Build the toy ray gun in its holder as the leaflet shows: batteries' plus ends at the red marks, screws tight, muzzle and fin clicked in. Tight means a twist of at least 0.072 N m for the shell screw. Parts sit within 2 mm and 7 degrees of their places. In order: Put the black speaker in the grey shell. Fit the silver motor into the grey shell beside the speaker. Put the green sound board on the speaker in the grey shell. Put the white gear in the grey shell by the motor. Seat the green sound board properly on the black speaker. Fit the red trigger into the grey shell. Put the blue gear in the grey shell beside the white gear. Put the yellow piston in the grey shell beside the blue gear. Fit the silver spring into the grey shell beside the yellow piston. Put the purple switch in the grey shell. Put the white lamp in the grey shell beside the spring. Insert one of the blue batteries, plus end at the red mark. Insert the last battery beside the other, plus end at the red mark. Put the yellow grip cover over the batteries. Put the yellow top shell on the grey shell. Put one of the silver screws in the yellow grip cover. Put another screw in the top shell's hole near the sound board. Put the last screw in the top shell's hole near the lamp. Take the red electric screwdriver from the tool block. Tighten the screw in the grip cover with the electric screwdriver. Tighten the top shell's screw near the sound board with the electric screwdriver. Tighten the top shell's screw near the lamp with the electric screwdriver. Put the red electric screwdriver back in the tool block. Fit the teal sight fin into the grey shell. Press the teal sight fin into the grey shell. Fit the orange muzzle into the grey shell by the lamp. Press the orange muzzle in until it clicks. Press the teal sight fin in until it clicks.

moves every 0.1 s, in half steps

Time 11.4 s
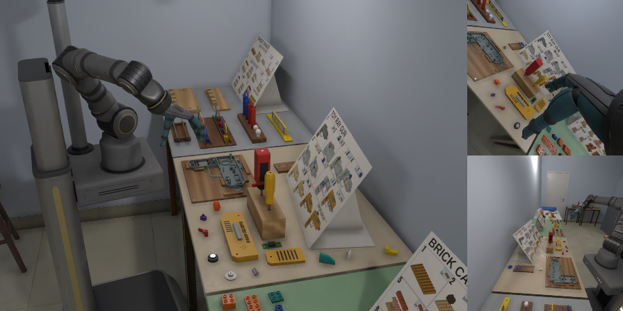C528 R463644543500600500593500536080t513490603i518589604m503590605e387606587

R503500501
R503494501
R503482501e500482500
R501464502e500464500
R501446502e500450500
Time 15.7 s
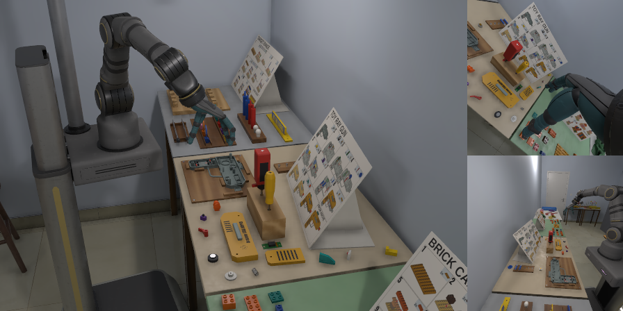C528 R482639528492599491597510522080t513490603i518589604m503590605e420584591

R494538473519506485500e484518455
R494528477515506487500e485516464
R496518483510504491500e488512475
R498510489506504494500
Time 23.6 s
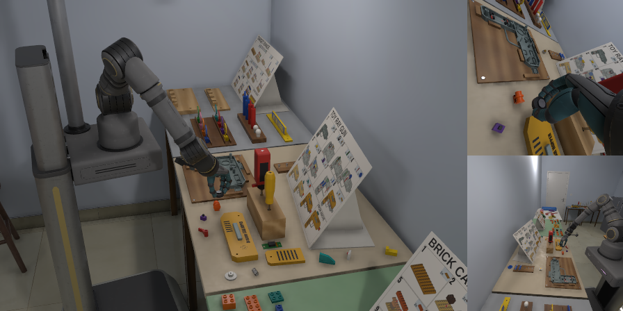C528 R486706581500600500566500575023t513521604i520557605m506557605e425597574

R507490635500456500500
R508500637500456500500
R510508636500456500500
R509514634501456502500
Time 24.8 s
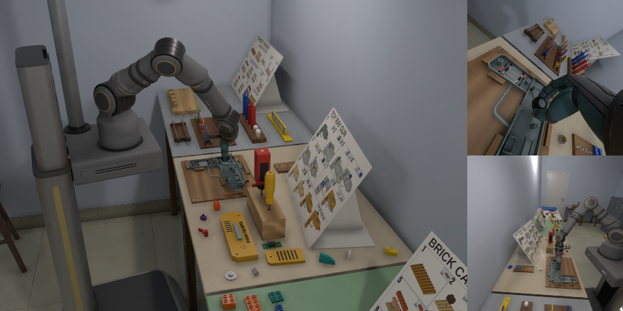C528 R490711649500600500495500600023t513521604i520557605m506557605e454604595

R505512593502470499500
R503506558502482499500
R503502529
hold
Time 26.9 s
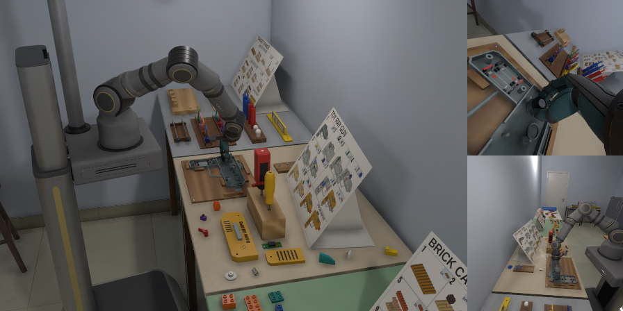C528 R490719660498600499480500598023t513521604i520557605m506557605e461611602

R499522498
R500514500
hold
hold
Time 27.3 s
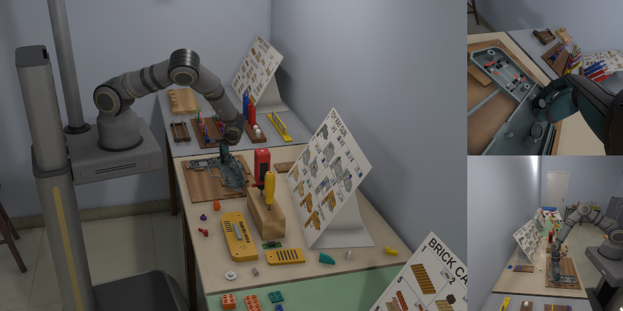C528 R490721660498600499480500598023t513521604i520557605m506557605e462614602

hold
Rt501505499i499497499m500498499
Rt500501500i500500501m500500501
Rt500499500i500501500m500501500
Rt500499500i500502500m500502500
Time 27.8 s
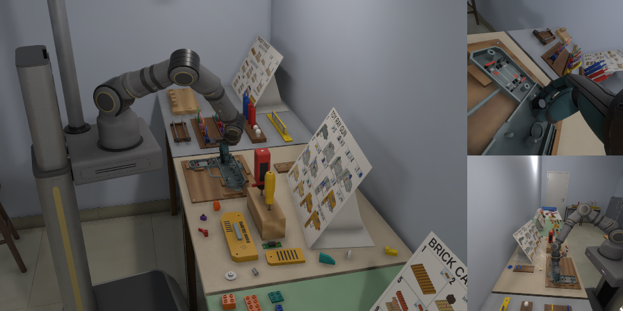C528 R490721660498600499480500598026t513519604i520558606m506558605e462614602

Rt500498500i500502500m500502500
Rt500498500i500503500m500503500
Rt500497500i500503500m500503500
Rt500498500i500503500
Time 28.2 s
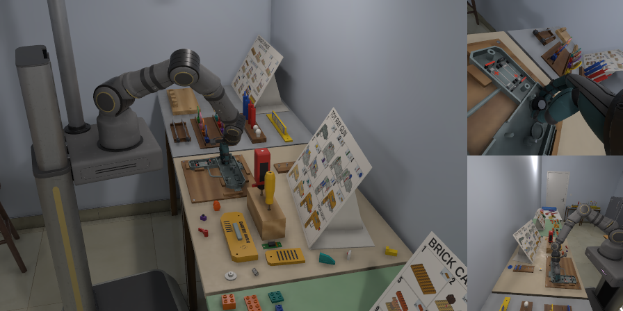C528 R490721660498600499480500598032t513516604i520562606m506562605e462614602

hold
hold
R500488500m500501500
R500470500
R503454501501500502500e484466508
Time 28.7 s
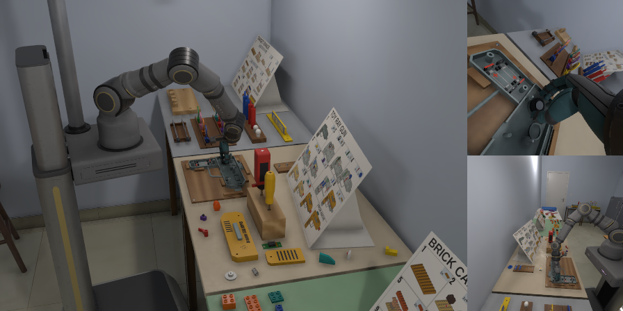C528 R490718660498600499480500598034t513516604i520562606m506563605e462612602

R510448500
R513456501
R510472500
R506488501
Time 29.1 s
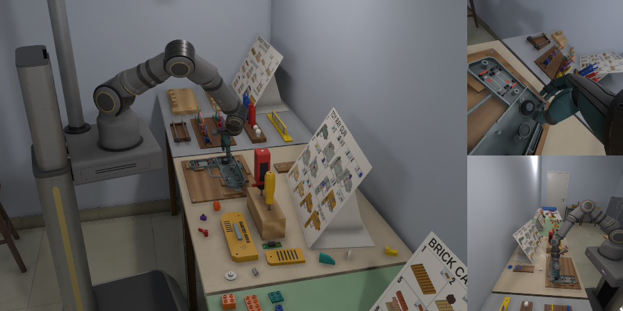C528 R492712660498600500480500598034t513516604i520562606m506563605e459607603

hold
hold
hold
R497516495499500498500t500498500i500502499m500501500
R493532493499500496500
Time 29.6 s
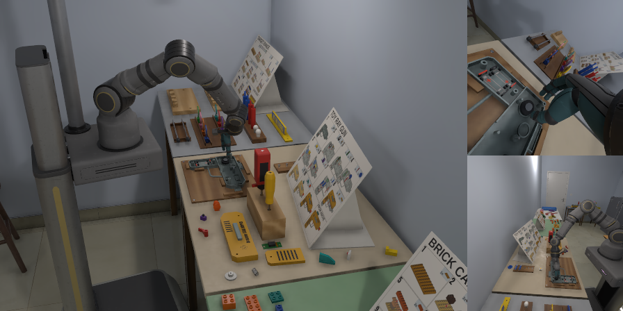C528 R492712660498600500480500598034t513516604i520563606m506563605e459607604

R492540491i500501500
R493536493
R497530495501500497500
R499526498
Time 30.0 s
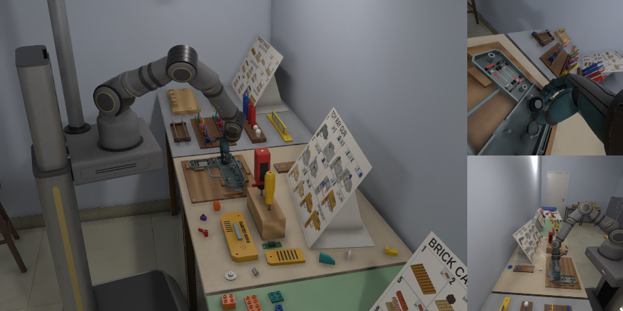C528 R490718659500600500480500598037t513514604i520564606m506564605e461611602

R500518500
hold
hold
Rt500503500i500496500m500497500
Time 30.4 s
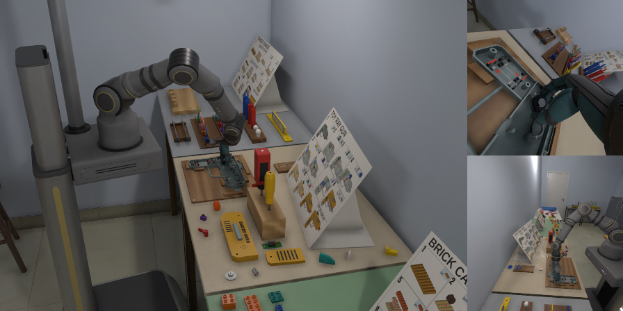C528 R490721659500600500480500598037t513514604i520564606m506564605e462613602

Rt500505500i500494500m500495500
Rt500505500i500494500
Rt500505500i500494500m500495500
Rt500504500m500495500
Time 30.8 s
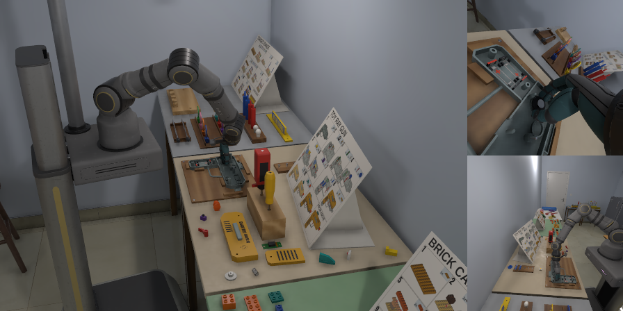C528 R490721659500600500480500598026t513519604i520558606m506559605e462613602

Rt500504500i500500499m500495500
Rt500501500i500497499m500499500
Rt500505499i499495499m499498499
hold
Rt500504499i499497500
Rt500504499i500497499m500498499
Rt500505499i500496499
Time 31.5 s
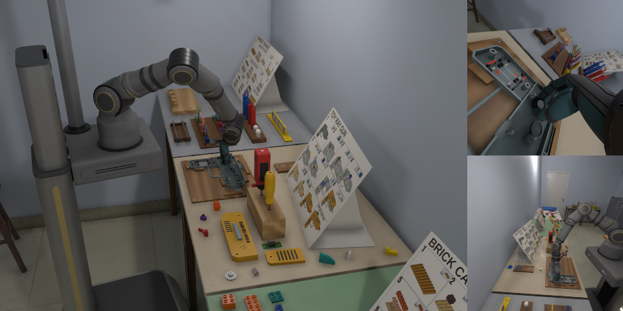C528 R490720659500600500480500598021t513522604i520555605m505556605e462613602

hold
Rt500505499i499495499m500497499
hold
R502502499
R502504499t501505499
Rt501503500i500498500m500498500
Rt500497500i500503500m500502500
Rt500492501i500508501m500507501
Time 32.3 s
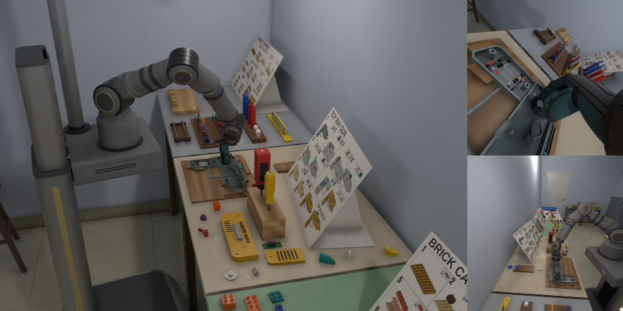C528 R490720659500600500480500598017t513525603i520554605m505556605e462613602

R502506499t500490501i500510500m500508500
Rt500488501i500510500
Rt500489501i500505500m500503500
Rt500495500i500501500
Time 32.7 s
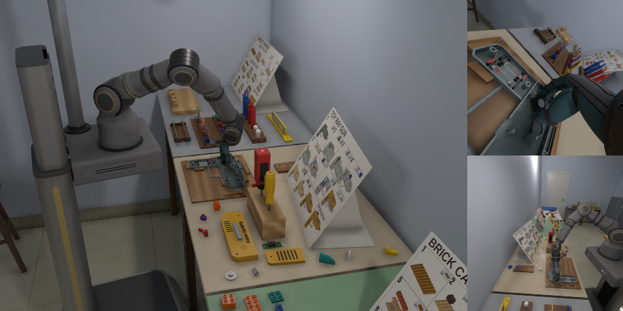C528 R491721659500600500480500598036t513515604i520564605m505563605e462613602

Rt500499500
R500488500t500502500
R500470500
R504454502499500503500
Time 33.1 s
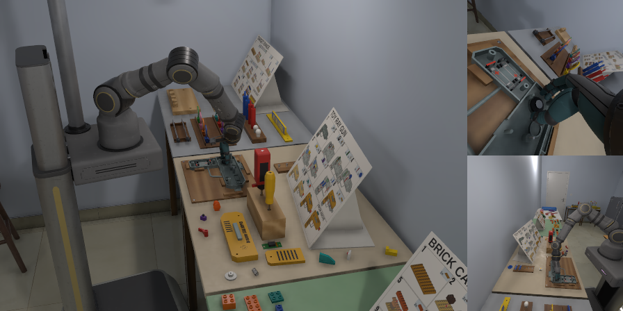C528 R491718659500600500480500598036t513515604i520564605m505564605e461612602

R509446506501500504500
R508456509499500506500
R507472507
hold
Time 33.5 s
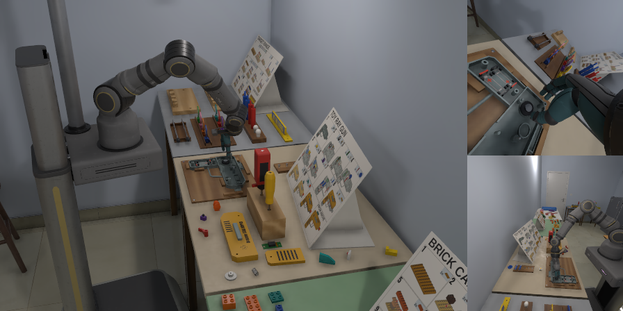C528 R492712660498600499479500598036t513515605i520564605m505564605e459607603

hold
hold
hold
R528500491t500501500
R559500480t500505500i500497500m500498500
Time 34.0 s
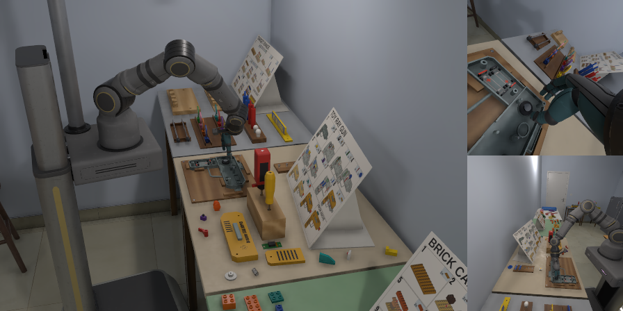C528 R493712660498600499480500598036t513515605i520564605m505564605e459608604

R592500469502500499500t500502500i500498500
R612500463501500497500t500502500m500499500
R623500460t500506499i500497499m500497499
R622502459t500501500i500499500m500499500
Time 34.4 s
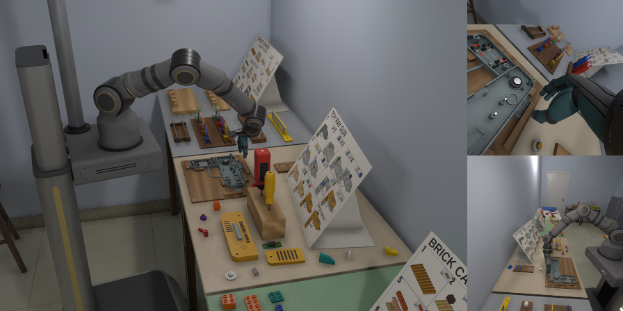C528 R510712655498600500480500598030t513519604i520561605m505562605e464615605

R603510467501500497500t500505499i500497500m500498500
R577520475t500498500i500500501
R545518484
Ri500501500
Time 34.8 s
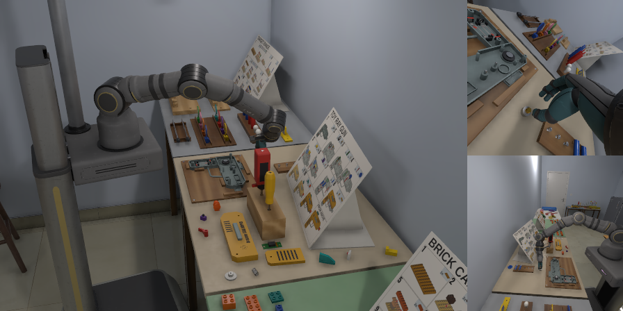C528 R524714650499600500479500598027t513520604i520560606m505560605e468627608

hold
R502500499499502498500
hold
hold
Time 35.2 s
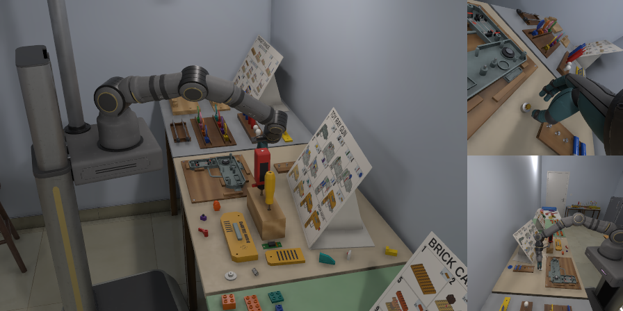C528 R525714649499600500480500598028t513519604i520560605m505560605e468628608

hold
R494522494
R491542490502500499500
R491552490
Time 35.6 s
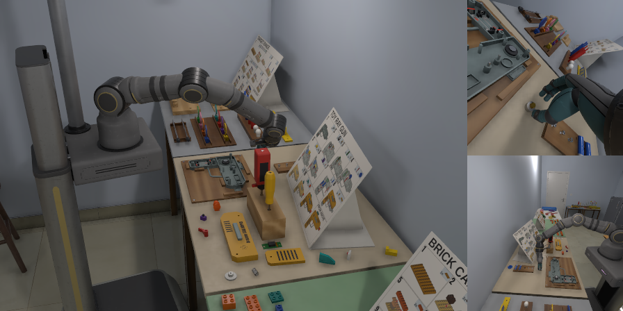C528 R524719648500600500480500598029t513519604i520560605m505560605e468629607

R494546494t500502500i500497500m500498500
R496528498t500504500i500495500m500496500
R497514499i500495500m500496500
Rt500504500i500495500m500496500
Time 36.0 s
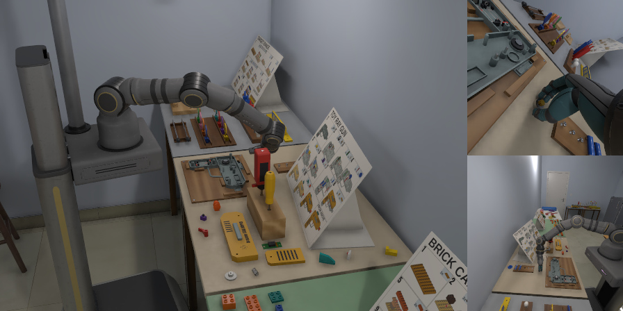C528 R524723648500600500480500598022t513522604i520556605m505557605e469633607

Rt500503500i500495500m500496500
R500500500t500503500i500495500m500496500
Rt500503500i500494500m500496500
Rt500498500i500499499m500496500
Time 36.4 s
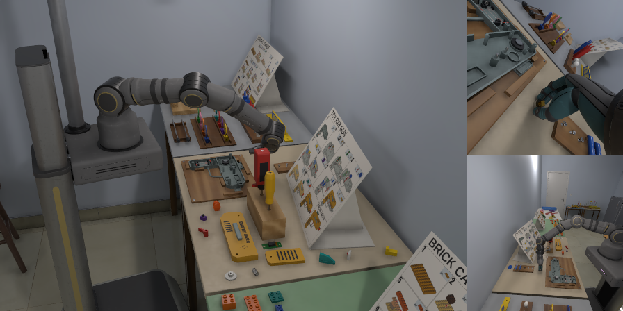C528 R523723648500600500480500598015t513524604i520552606m505553605e469633607

Rt499500500i500498499m501500500
Rt500505499i499497499m500499499
Rt501511497i499496499m500498498
Rt501509498m500498499
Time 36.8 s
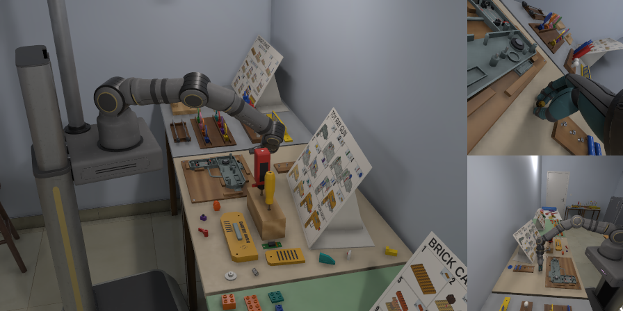C528 R523723648500600500480500598014t513525604i520551605m505552605e469633607

R500496500m500497499
R500478500i500496499
R500456500
R493440500500496500500i500496499
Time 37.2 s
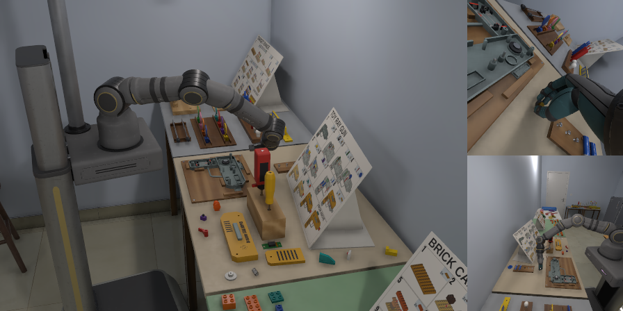C528 R523719648500600500480500598010t513527604i520549605m505551604e469631606

R479436502500488500500t500506499i499496499m500497499
R450454507500472500500
R420474510500454500500i499497499
R399490515500442500500t500504499i500497500m500497500
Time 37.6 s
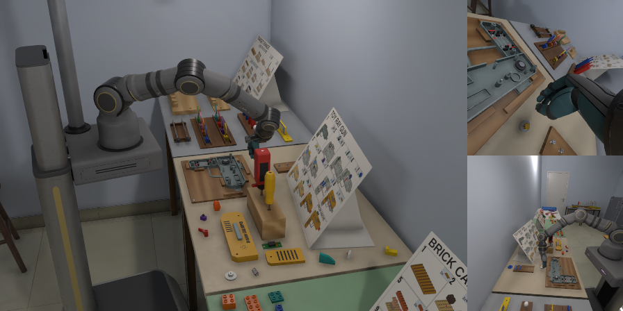C528 R515712649501600500463500593001t513533603i519545604m505548604e466622605

R392498515498438501500t499497501i501501501m500501501
R402500513498444501500t499499502i501499502m500498502
R420500510499454503500i500497501m500497501
R448500506501470502500t500502501i500496500
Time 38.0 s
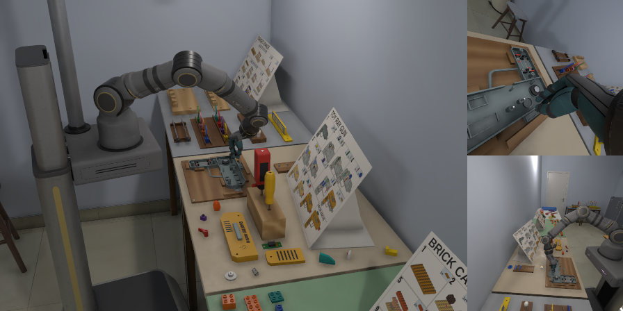C528 R500712651501600500439501579002t512531604i520545606m505547605e464616606

Rt500505500m500495500
Rt500502500i500498499m500499500
Rt501506498i499497499m500498499
Rt501510496i499496498m499496497
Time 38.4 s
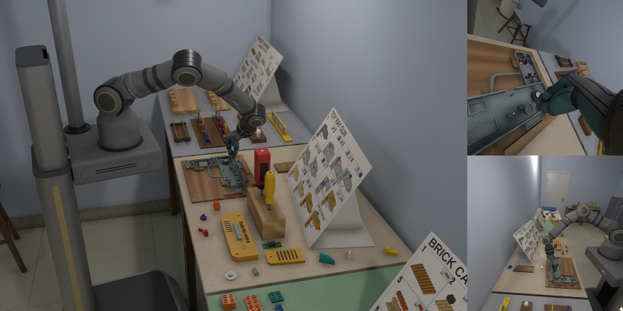C528 R497712652500600500434500575000t512534604i520540605m505543605e464615606

R511500498500506500500t501509497i499499499m500497498
R530498492500516500500t501499499i501506501m500505500
R556498484500530500500t501488501i501516501m500514501
R581498477500544500500t501484501i501519501m500516501
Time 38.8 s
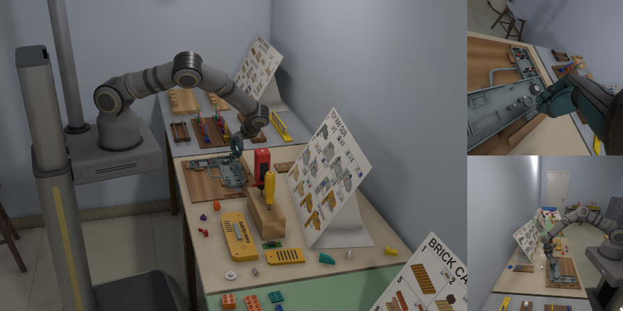C528 R503712650500600500442500582006t513530604i520547606m505550605e464617605

R596500471500554500500t500485501m500513501
R604500468500558500500i500509499
R596504471500554500500
R578510479500544500500
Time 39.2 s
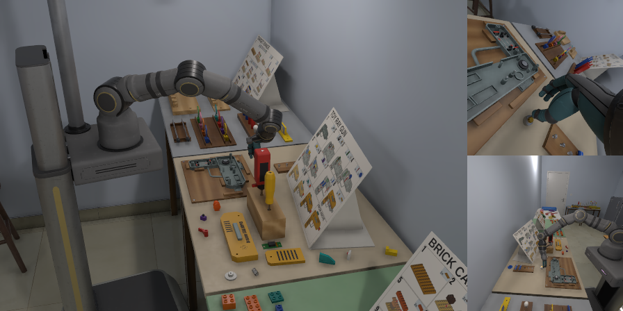C528 R517712646499600500467500594028t512519605i520559605m505560605e466623604

R553514486500530500500
R529510493
hold
R503502498499502498500
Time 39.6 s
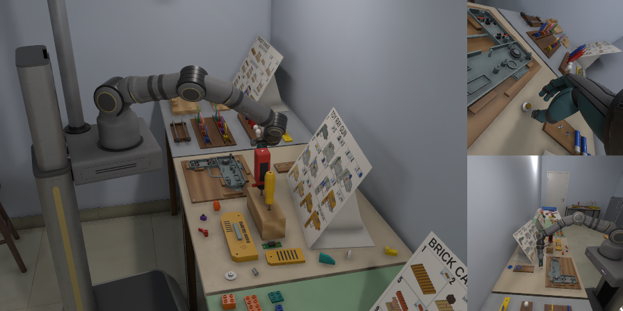C528 R524714644499600500480500598029t512518605i520560605m505560605e467627604

hold
hold
R495520496
R490540492
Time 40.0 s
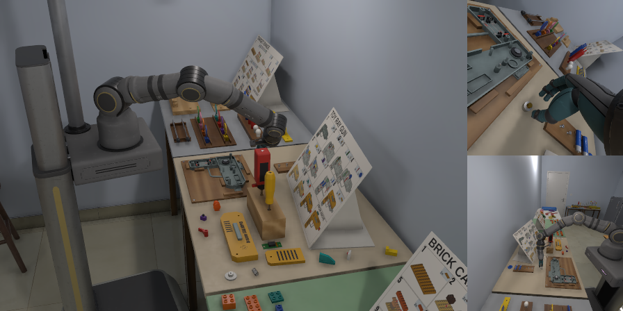C528 R524716644500600500480500598029t512518605i520560605m505560605e468627604

R488552493
R492546496t500505500i500497500m500497500
R496530498t500507500i500495500m500495500
Rm500495500
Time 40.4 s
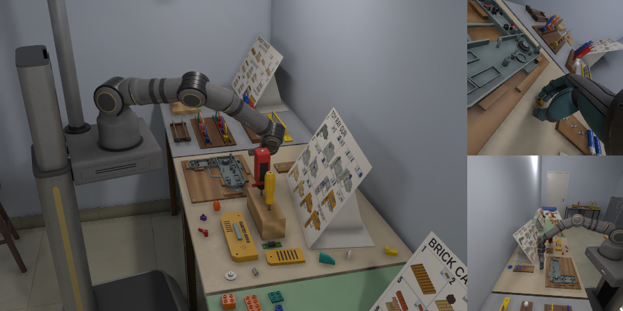C528 R523723643500600500480500598021t513523605i520556605m505557606e468631604

Rt500506500i500495500m500494500
Rt500505500i500495500m500494500
Rt500505500i500495500m500494500
Rt500502499i500499500m500499499
Rt501507498i499498499m500498498
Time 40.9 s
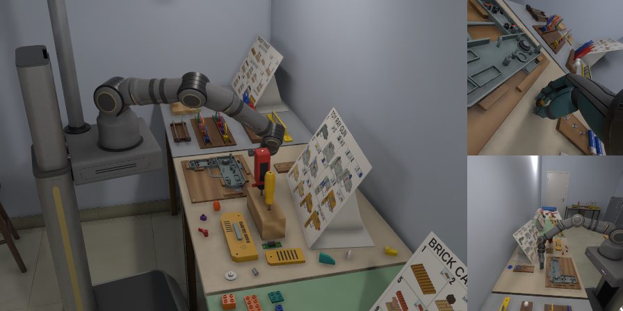C528 R522723643500600500480500598014t513526605i521552606m505553606e468632604

Rt501511496i499497498m500496497
Rt501512496i499495498m500494498
R500496500
R500480500t500507498i499497499m500495498
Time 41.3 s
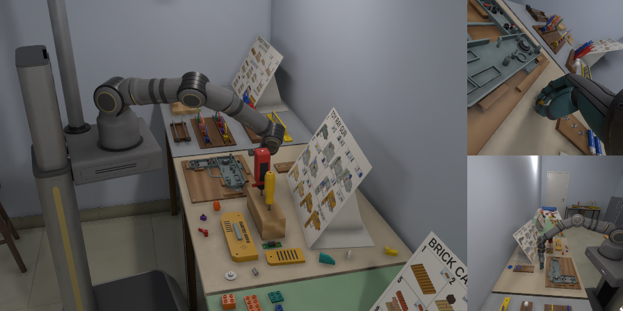C528 R523723643500600500480500598007t513531603i520550604m506552605e468631604

R497462499t500503500m500497499
R492442503502496499500t500504499
R482436505502490499500t500505498i500499500m499496498
R452452515500472500500t500504498
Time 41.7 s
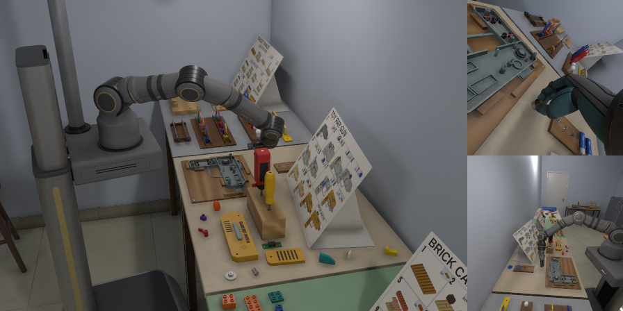C528 R521715643500600500478500598006t513532603i519550604m506552605e467625603

R423474525500454500500t500503499
R403490534500442500500m500496499
R396496536500438500500t500504499
R406498532499444503500t500504499i500499500
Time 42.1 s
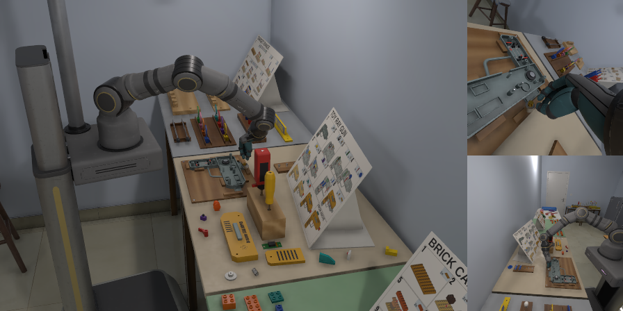C528 R507712648501600500451500587002t513534602i520549604m505548604e465618604

R423500525499454503500t500504499i500498500m500498499
R452500515499470503500t499495502i500502501m500500501
R477500508t499497502i500498501m500498501
Rt499498502m500498501
